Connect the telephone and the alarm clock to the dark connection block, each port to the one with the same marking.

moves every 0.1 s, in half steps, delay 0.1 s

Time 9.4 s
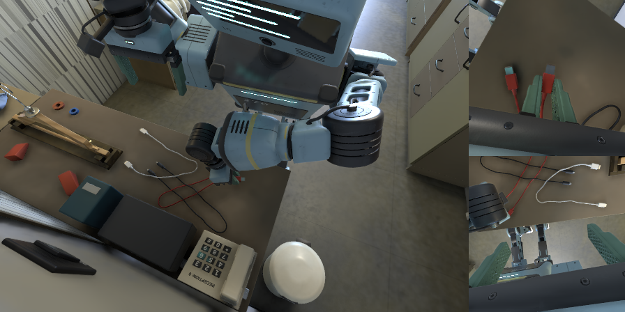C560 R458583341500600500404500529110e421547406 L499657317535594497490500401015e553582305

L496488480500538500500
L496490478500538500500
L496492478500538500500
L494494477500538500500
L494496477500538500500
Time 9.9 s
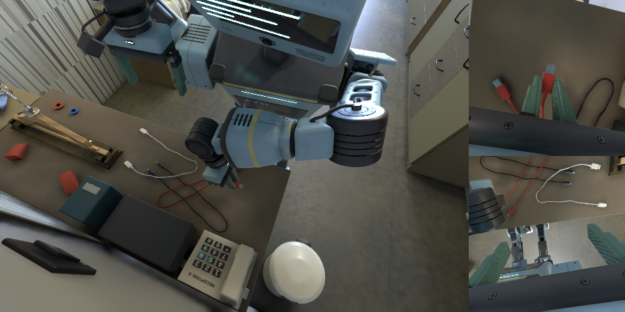C560 R458583341500600500404500529110e421547406 L498654311531594484455500411015e554581305

L494498477500538500500
L493498475500538500500
L493500475500538500500e510494498
L493500475500540500500
L491500475498540500500
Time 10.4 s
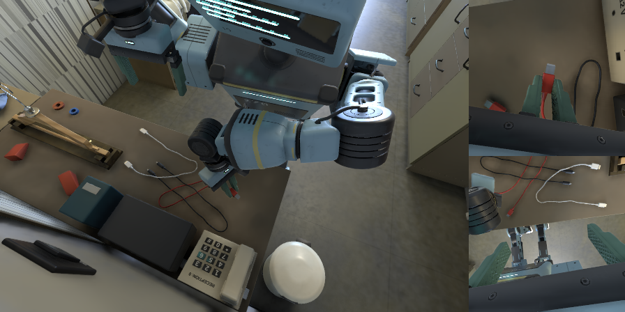C560 R458583340500600500404500529110e421547406 L496654304524594474425500433015e556581304

L491500475500538502500
L491500475500538500500
L491500475500538500500
L492500477500538500500
L494500477500538500500
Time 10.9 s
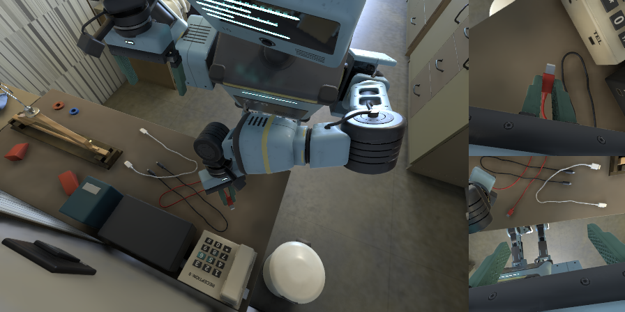C560 R458583341500600500404500529110e421547406 L493654297512594467406500465015e560582302

L491500475500538500500
L491500475500538500500
L492500477500538500500
L492500477500538500500e521500492
L492502477500538500500
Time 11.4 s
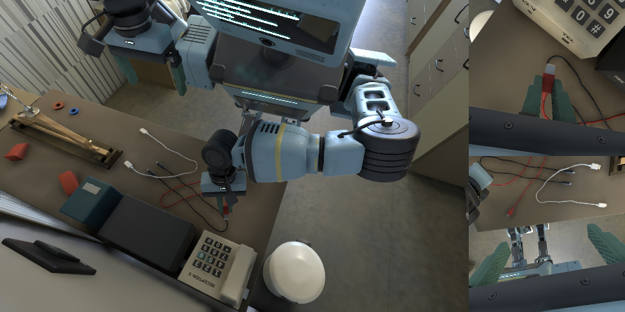C560 R458583341500600500404500529110e421547406 L491654291500594465400500501015e565583299

L493502475500538502500
L495510474500538502500
L497518474500536500500
L502532477500526500500
L507538482500514500500
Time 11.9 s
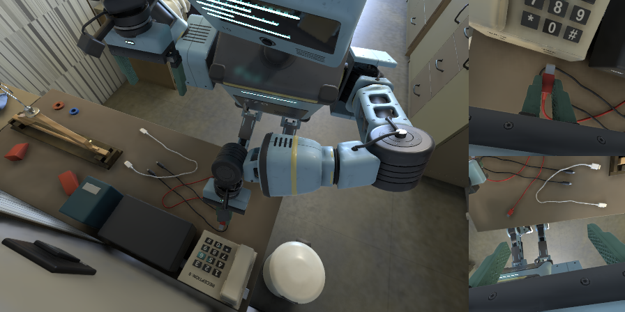C560 R458583341500600500404500529110e421547406 L490657284488594467406500535015e572586296

L506526491
hold
hold
hold
L497500493
L495500485
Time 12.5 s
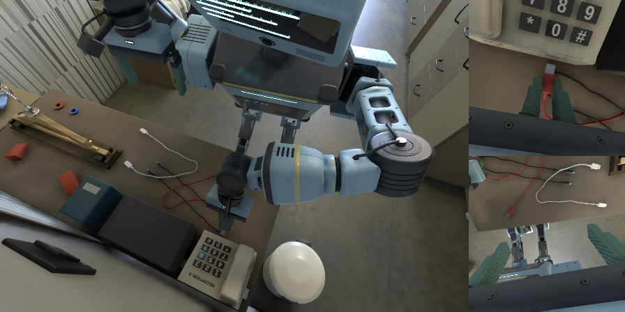C560 R458583341500600500404500529110e421547406 L491661282486594467408500539015e573590294

L495502485
L493500487
L493500487
L493500483
L492500479
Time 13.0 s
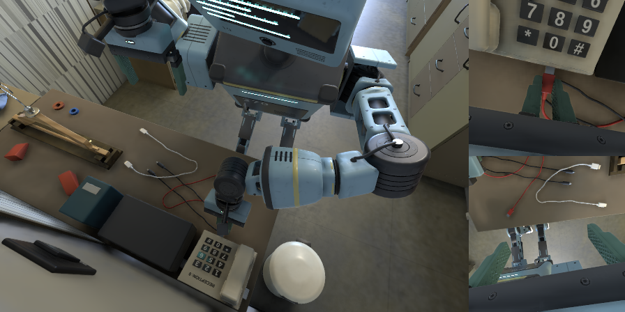C560 R458583341500600500404500529110e421547406 L490661279487594468408500539015e572591294

L492500479
L489500476
L489500472
L489500472
hold
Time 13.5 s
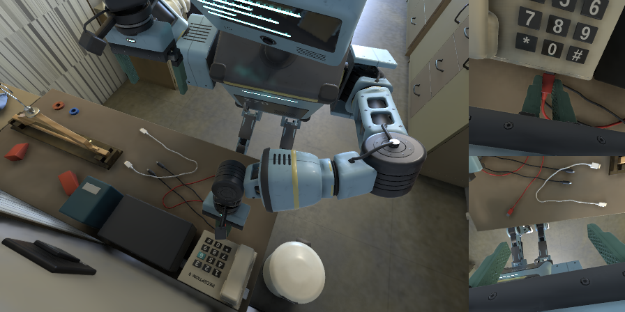C560 R458583341500600500404500529110e421547406 L489661278488595470408501539015e571592294

hold
L496500491496500503500
L500500500500500502500
L500500502
L500500502500500500500
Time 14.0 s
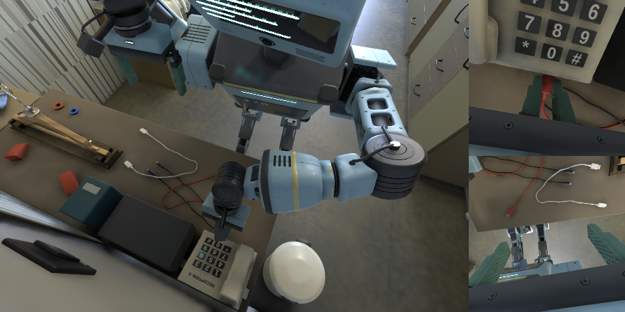C560 R458583340500600500404500529110e421547406 L489661277487594470408500539015e572592294

hold
hold
L500500502500500500512
hold
hold
hold
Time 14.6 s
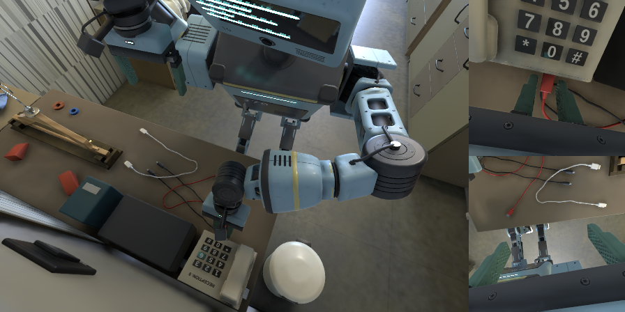C560 R458583341500600500404500529110e421547406 L489661277487594470408500539027e572592294

L500496500
L501476504500496500500
L503458507500492500500e500472508
L506456509500480500500e498464513
L509466513500468500500e488472512
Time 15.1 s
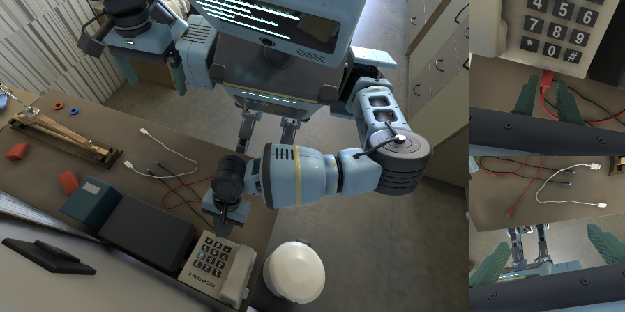C560 R458583341500600500404500529110e421547406 L489655278488594469406500534027e572589295

L507476515500462498500
L507482517500462500500
L506488521500462500500
L507494525500464500500
L507498527500464500500
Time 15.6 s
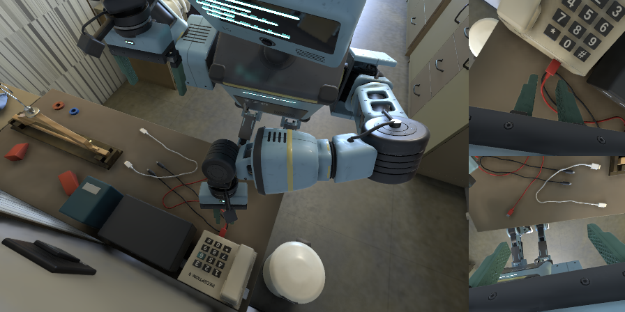C560 R458583341500600500404500529110e421547406 L491650283500594467400500500027e568583298

L506500529500462500500
L506500531500462498500
L506502531500464498500
L506502531500464500500
L506502531500462500500
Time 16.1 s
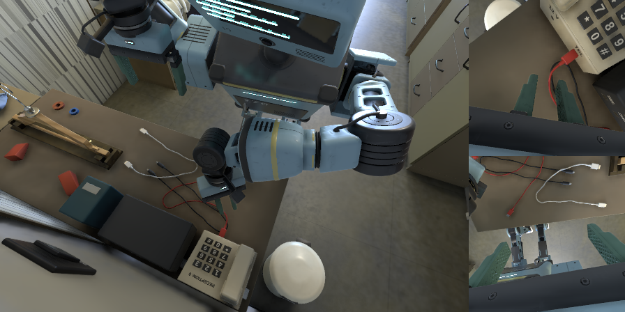C560 R458583341500600500404500529110e421547406 L493650292512594469406500465027e563581301

L506502531500462500500e478490514
L504502532500462500500
L504502534500462500500
L504502534500464500500
L504502532500464500500
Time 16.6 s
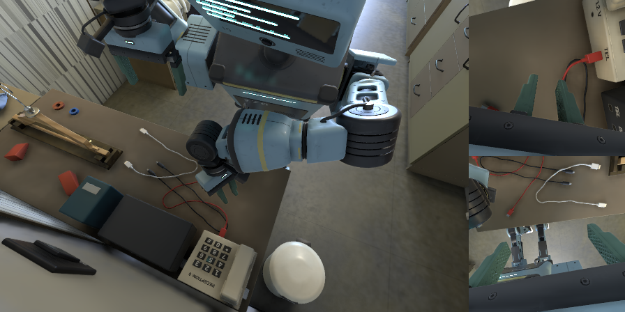C560 R458583341500600500404500529110e421547406 L494651301522594475425500434027e558580304

L506502531500462498500
L506502533500462498500
L504502534500464500500
L504502534500464500500
L504502534500464500500
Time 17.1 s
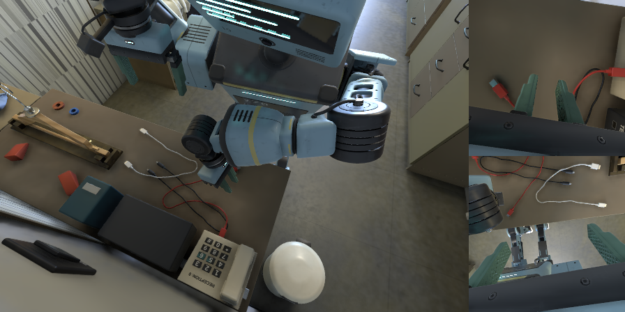C560 R458583341500600500404500529110e421547406 L496651310530594484453500412027e554579306

L504502534500462500500
L502502534500462500500
L502502534500464500500
L504500534500464500500e493492507
L504500534500462500500e495490507
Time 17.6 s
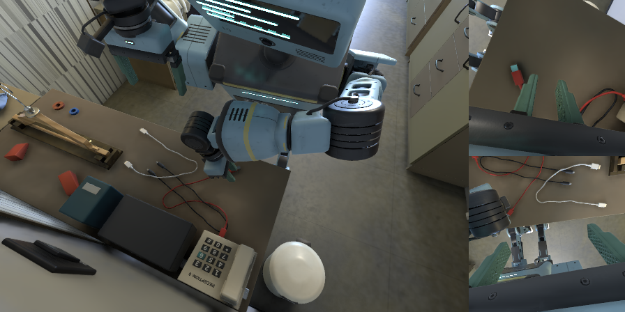C560 R458583341500600500404500529110e421547406 L497652319533594495486500401027e552579307

L502502534500462500500e497494505
L502504534500464500500
L502502534500464500500
L502500532500464500500
L501500526502470500500e503504495
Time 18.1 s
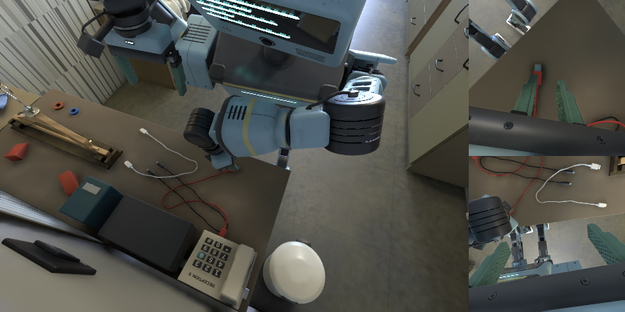C560 R458583341500600500404500529110e421547406 L498652329533594507522500402027e552577308

L501502514502482500500e503510493
L501502506e501506496
hold
hold
hold
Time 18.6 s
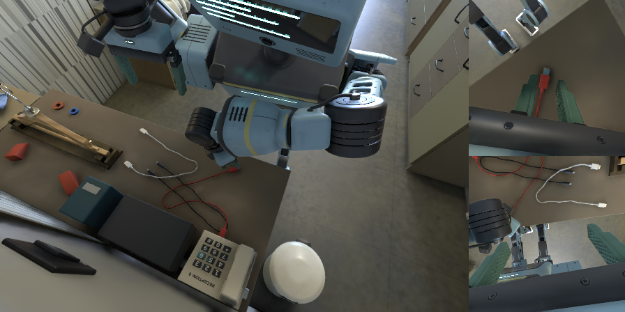C560 R458583341500600500404500529110e421547406 L498652332532594511533500406027e552578308

Le501512494
Le503526485
L500500498e501532484
L498516498e497534486
L493540497
